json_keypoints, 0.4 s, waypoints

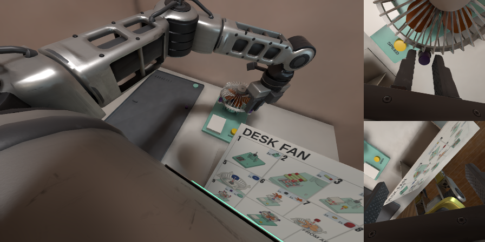R 325 -270 456, 0 0 -100, -58 -82 0, 110. L 492 -35 141, -1 0 -100, 74 -67 -1, 25. Base. Head 32 57. Camera 99 37 508, 46 29 -84, 53 -85 0
{"right": {"points": [325.1, -270.2, 575.9, 362.9, -217.1, 456.0, 287.7, -323.1, 455.8]}, "left": {"points": [493.3, -35.0, 260.7, 509.1, -49.6, 140.6, 475.9, -19.7, 140.8]}, "base": [0.0, 0.0, 0.000], "head": [0.560, 0.997]}

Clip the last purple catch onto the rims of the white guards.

{"right": {"points": [325.0, -270.5, 575.9, 362.8, -217.4, 456.0, 287.6, -323.4, 455.7]}, "left": {"points": [490.6, -15.3, 301.0, 507.2, -29.1, 180.9, 472.6, -0.9, 181.1]}}
